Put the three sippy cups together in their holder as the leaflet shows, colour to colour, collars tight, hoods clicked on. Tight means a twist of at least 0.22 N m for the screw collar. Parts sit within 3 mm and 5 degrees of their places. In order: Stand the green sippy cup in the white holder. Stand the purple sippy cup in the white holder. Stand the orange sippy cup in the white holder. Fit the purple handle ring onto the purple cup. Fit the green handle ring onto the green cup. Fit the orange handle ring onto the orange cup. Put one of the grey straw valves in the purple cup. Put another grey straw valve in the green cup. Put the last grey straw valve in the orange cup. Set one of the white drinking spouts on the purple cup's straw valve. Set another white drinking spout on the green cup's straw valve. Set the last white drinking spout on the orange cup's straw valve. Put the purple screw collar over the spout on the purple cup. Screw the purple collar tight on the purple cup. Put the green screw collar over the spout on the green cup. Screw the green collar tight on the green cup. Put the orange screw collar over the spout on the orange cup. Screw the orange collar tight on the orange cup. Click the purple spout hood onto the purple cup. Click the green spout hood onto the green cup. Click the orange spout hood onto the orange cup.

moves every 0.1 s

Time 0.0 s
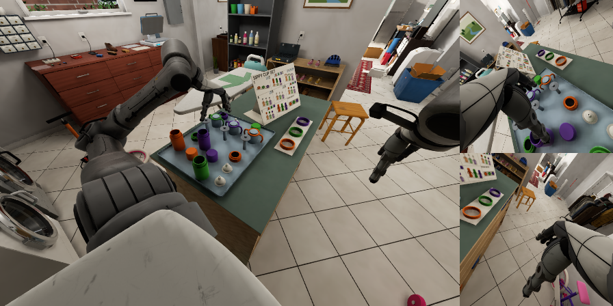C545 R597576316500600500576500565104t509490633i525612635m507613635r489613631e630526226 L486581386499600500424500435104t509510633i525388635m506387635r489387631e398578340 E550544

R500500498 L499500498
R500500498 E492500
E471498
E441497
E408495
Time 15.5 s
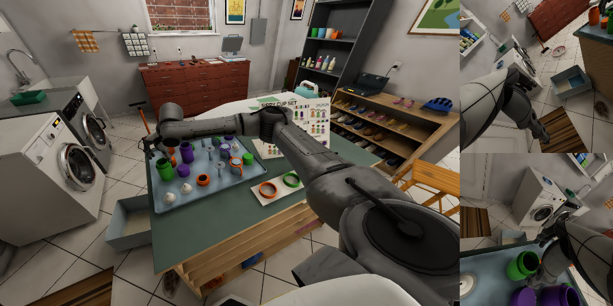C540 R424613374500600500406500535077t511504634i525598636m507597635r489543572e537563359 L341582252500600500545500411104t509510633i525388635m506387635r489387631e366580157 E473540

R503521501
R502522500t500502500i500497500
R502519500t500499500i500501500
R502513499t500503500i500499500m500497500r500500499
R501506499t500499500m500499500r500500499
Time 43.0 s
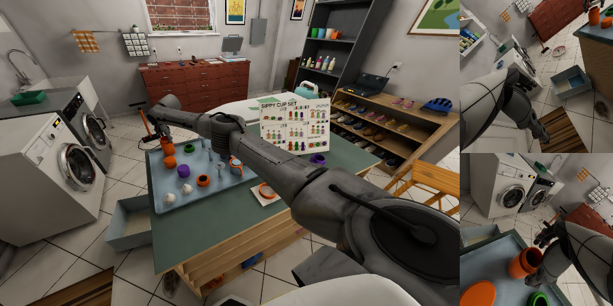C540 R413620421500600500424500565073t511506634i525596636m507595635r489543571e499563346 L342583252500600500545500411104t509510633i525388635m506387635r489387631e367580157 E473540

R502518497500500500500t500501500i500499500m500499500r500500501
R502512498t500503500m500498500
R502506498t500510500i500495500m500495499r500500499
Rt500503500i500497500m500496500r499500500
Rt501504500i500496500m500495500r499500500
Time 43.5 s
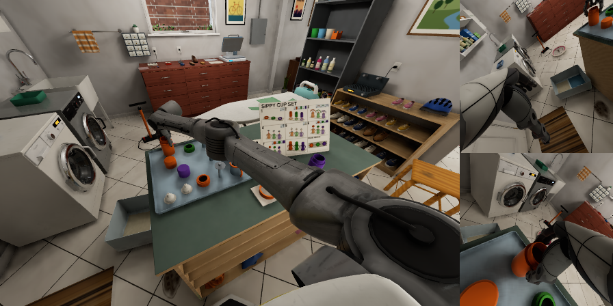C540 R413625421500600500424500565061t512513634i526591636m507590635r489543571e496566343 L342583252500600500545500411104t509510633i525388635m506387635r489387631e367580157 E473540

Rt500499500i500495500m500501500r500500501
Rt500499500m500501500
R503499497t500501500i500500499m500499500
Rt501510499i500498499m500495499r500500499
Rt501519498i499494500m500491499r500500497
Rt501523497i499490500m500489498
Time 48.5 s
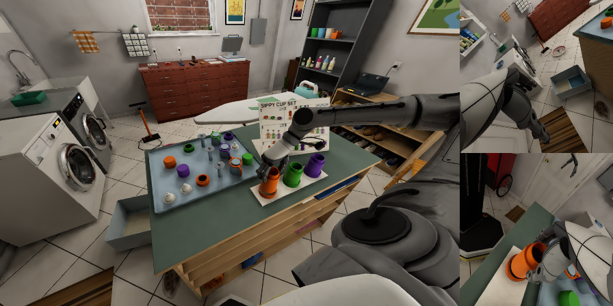C540 R541616353500600500409500458056t513515634i526587636m507587635r489547560e626533317 L341583253500600500545500411104t509510633i525388635m506387635r489387631e365580157 E473540

R500502499t500523496
R500504499t500523496
R501505499t500523496
R501505499t500523496i499489499
R501505499t500523496
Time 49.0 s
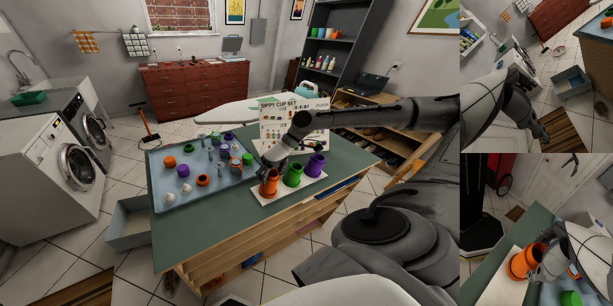C540 R541619353500600500409500458056t513515634i526587636m507587635r489547560e626535318 L341583253500600500545500411104t509510633i525388635m506387635r489387631e365580157 E473540

R501505499t500523496
R501505499t500523496
R500505499t500523496
R500505499t500523496
R501504500t500523496
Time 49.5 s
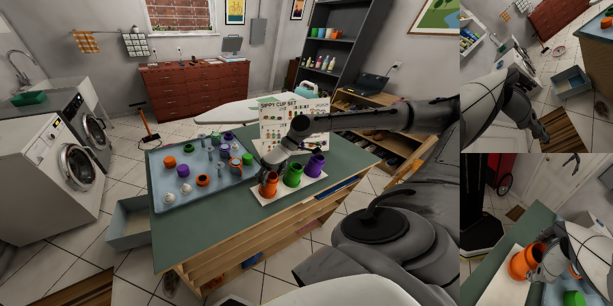C540 R541622353500600500409500458056t513515634i526587636m507587635r489547560e626536318 L341583253500600500545500411104t509510633i525388635m506387635r489387631e365580157 E473540

R501504500t500523496
R500505499t500523496
R500504499t500523496
Rt500523496
R501499499t500523496
Rt500523496
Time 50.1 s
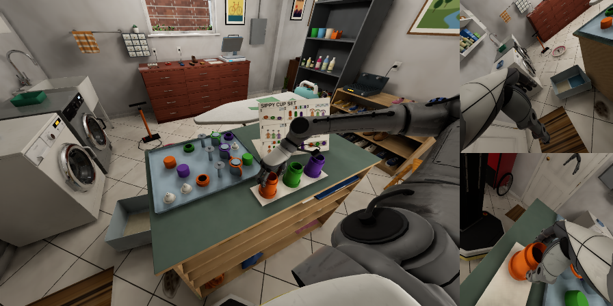C540 R541624353500600500409500458056t513515634i526587636m507587635r489547560e626537319 L341583253500600500545500411104t509510633i525388635m506387635r489387631e365580157 E473540

Rt500523496
Rt500523496
Rt500523496
Rt500523496
Rt500514498i499493499m500493498
R501500499500499500500t500502500i500499500m500499500
Rt500499500i500501500m500501500
hold
Ri500501500m500501500
Rt500499500i500501500m500501500
Rt499496500i500504500m500504500
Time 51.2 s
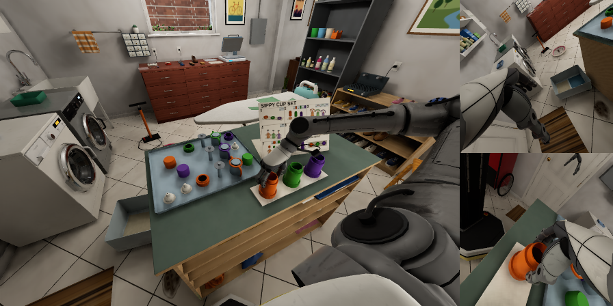C540 R541624353500600500410500457061t512512634i526590636m507589635r489547560e626537319 L341583253500600500545500411104t509510633i525388635m506387635r489387631e365580157 E473540

Rt499492500i500508500m500508500r500498504
Ri500507500m500507500r500499505
Rt499496500i499503500m500504500r500499506
Rr500499506
Rt500501500
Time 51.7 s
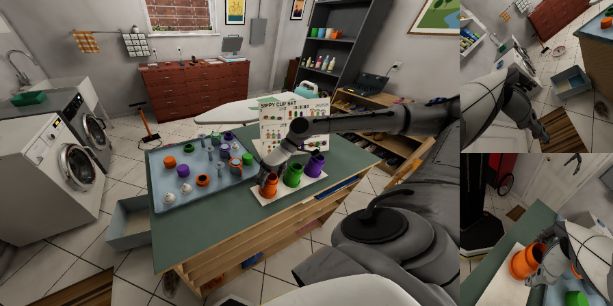C540 R541624353500600500410500457075t511505634i525596636m507596635r489545568e626537319 L341583253500600500545500411104t509510633i525388635m506387635r489387631e365580157 E473540

Rr500498504
hold
R501499500t500498500i500502500m500502500
R499491502
R496480505500502500500
R488474515500505500500m500501500
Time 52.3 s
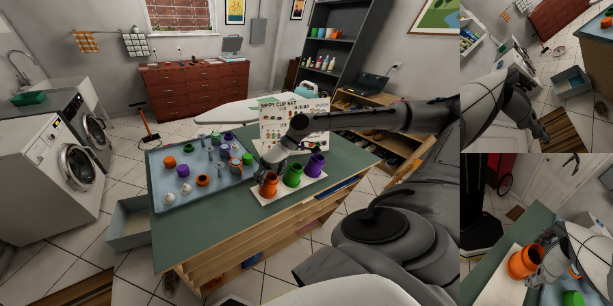C540 R540620354500600500409500458078t511504634i525598636m507598635r489543571e625536319 L341583253500600500545500411104t509510633i525388635m506387635r489387631e365580157 E473540

R479475526500509500500i500501500
R472482535500512500500
R469490540500513501500
R467497542500514501500
R467500541501514500500e475520528
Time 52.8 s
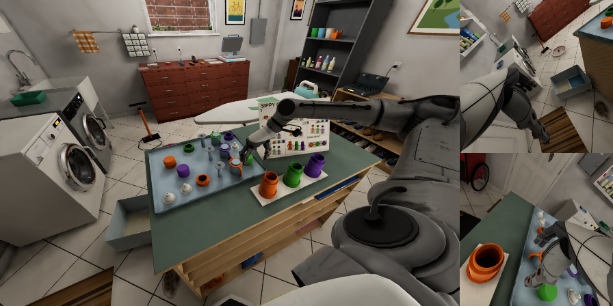C540 R526612373500600499402500479079t511504634i525599636m507599635r489543571e618545330 L341583253500600499545500411104t509510633i525388635m506387635r489387631e365580157 E473540

R467501540501514500500
R467500541501514500500
R467500541501514500500
R467501541502514500500
R468501541502515500500
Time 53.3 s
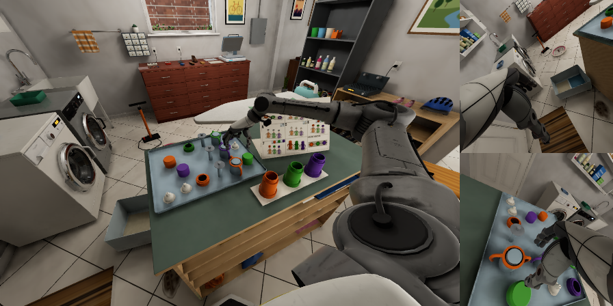C540 R507611396500600498400500505079t511504634i525599636m507599635r489543571e601554344 L341582252500600499545500411104t509510633i525388635m506387635r489387631e365580157 E473540

R468502541502515501500e462510522
R470506538502513501500
R474512532502511500500
R484515520502507500500
R495515508
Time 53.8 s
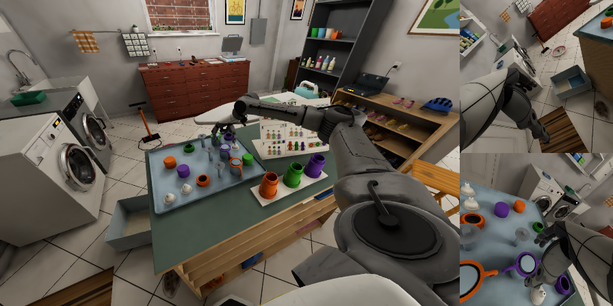C540 R493617414500600499403500526079t511504634i525599636m507599635r489543571e584561353 L341583252500600500545500411104t509510633i525388635m506387635r489387631e366580157 E473540

R501511501
R502507499
R501504499
hold
hold
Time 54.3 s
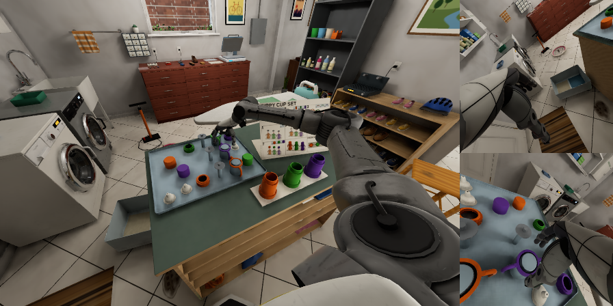C540 R493621415500600500403500526079t511504634i525599636m507599635r489543571e584563353 L341583252500600500545500411104t509510633i525388635m506387635r489387631e366580157 E473540

hold
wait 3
R502498499
hold
hold
hold
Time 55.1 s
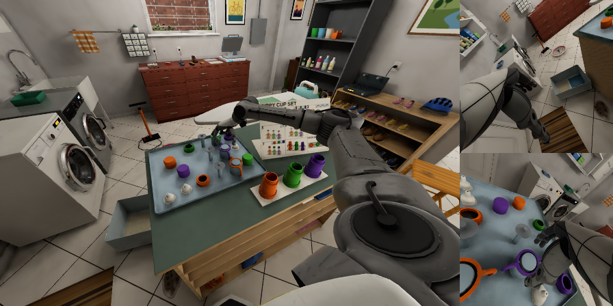C540 R493621415500600500403500526079t511504634i525599636m507599635r489543571e584563353 L341583252500600500545500411104t509510633i525388635m506387635r489387631e366580157 E473540

R501508500500501500500t500501500i500498500m500497500
R501516500t501503500i500496500m500496500
R501517499t500501500i500501500m501500500
R501513499t500504500i500499500m500498500
R501508499t500500499
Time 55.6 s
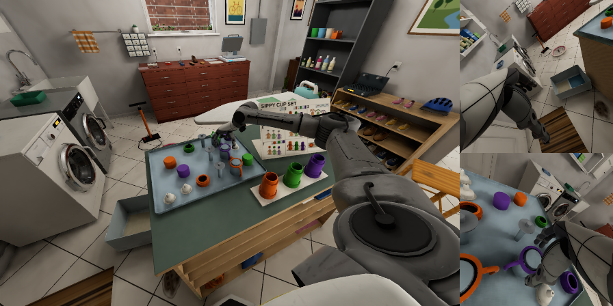C540 R493627415500600500404500527075t511506634i525598636m507597635r489543571e584566352 L341583252500600500545500411104t509510633i525388635m506387635r489387631e366580157 E473540

Rt501503500i500496500m500495500
R501500499t501504500i500496500m500495500
Rt501505500i500496500m500495500
Rt501504500i500496500m500495500
Rt501504500i500496500m500495500
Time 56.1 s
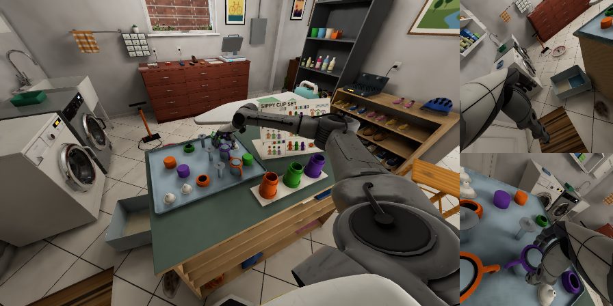C540 R493628415500600500404500527062t512511634i525591636m507589636r489543571e583567352 L341583252500600500545500411104t509510633i525388635m506387635r489387631e366580157 E473540

Rt500500501i500496500m500499500
Ri500496500
Ri500495500
Rt500499500i500501500
R501497499t500506499i500498499m500496499r500500499
R501488499t501514499i500495500m500493499r500500497
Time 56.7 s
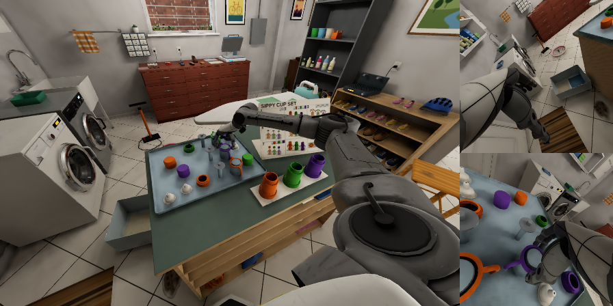C540 R493627415500600500404500527061t512511634i525588635m507588635r489543571e584567352 L341583252500600500545500411104t509510633i525388635m506387635r489387631e366580157 E473540

R502475499t501518498i500492499m500491498
R504460499500501500500t500516498i499492499r500500497e504477501
R507448498500503500500t501518498i499489499m500489498r500500497
R515443495500506500500t501517498r500500497
R524445491500510500500t501518498i499490499r500501497
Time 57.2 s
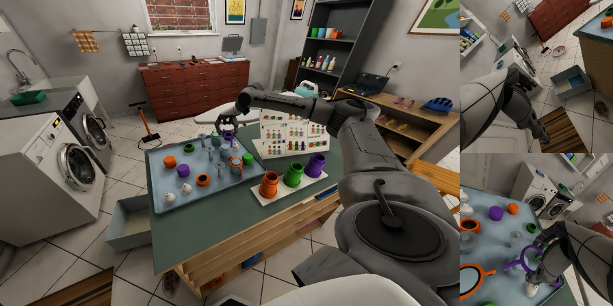C540 R497606414500600501405500532058t512512634i526587635m507586635r489543566e589554351 L341583252500600499545500411104t509510633i525388635m506387635r489387631e366580157 E473540

R537453488499515500500t501518498m499491498r500501497
R547464486499519500500t501519498r500501497
R555476484499522500500t501518498r500501497
R559487483499524500500t501518498
R560495482500524500500t501519498r500501498
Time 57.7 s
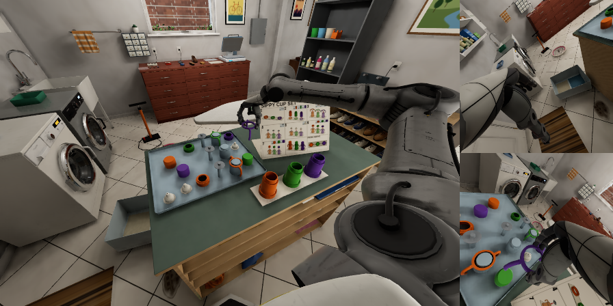C540 R524588406500600500426499567058t512512634i526586635m506586635r489545561e611540336 L341583252500600500545500411104t509510633i525388635m506387635r489387631e366580157 E473540

R560500481500524500500t501519498r500502499
R560502481499525500500t501519498
R560502481499525500500t500519498
R560501482499525499500t500519498
R560501481499524499500t500519498
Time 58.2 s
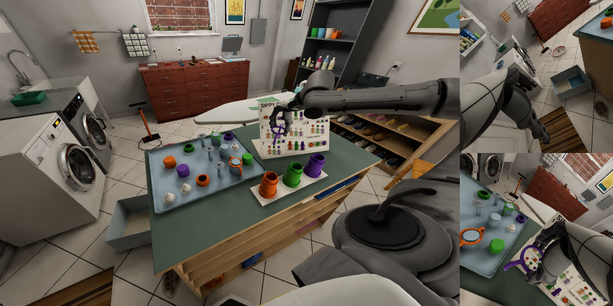C540 R557589396500600500464500593058t512512634i526586635m506586635r489547560e627526311 L341583253500600500545500411104t509510633i525388635m506387635r489387631e365580157 E473540

R560501481500524500500t500519498
R560502481500525500500t500519498
R559505482499525499500t500519498e504479467
R558510482499524499500t500519498e503484472
R555519484500522500500t500519498m501491499e501489479
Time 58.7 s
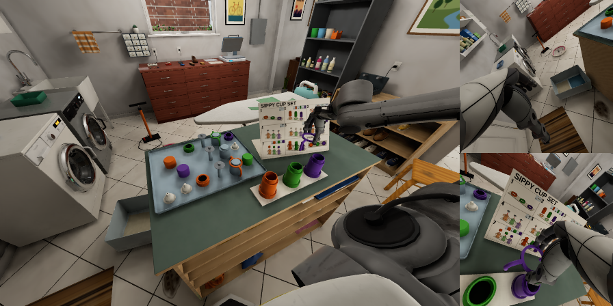C540 R589593387500600500509500600058t512512634i526586635m506586635r489547560e631512291 L341583253500600500545500411104t509510633i525388635m506387635r489387631e365580158 E473540

R549529485500520500500t500519498
R535537489500515499500t500519498
R520539493500508499500t500519498
R509531497t500519498
R503519498500501500500t500519498
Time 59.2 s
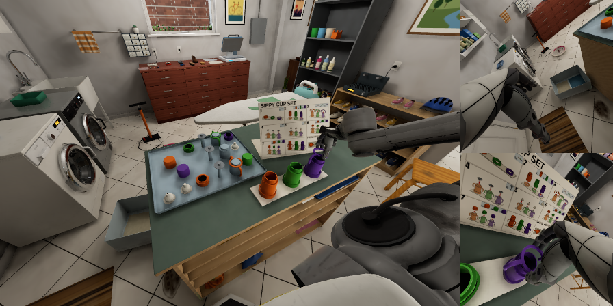C540 R602611382500600500527500596058t512512634i526586635m507586636r489547560e631512290 L341583253500600499545500411104t509510633i525388635m506387635r489387631e365580157 E473540

R500510498t500519498
R500504499t500519498
Rt500519498m499491498
Rt500519498
Rt500519498
Rt500519498
